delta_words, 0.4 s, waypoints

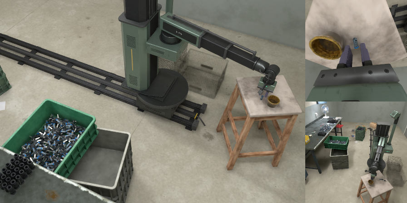R 698 1412 1305, 0 100 0, -88 0 47, 25. Camera 2090, 1 75 66, 100 -1 0

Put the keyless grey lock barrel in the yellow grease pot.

R down 37
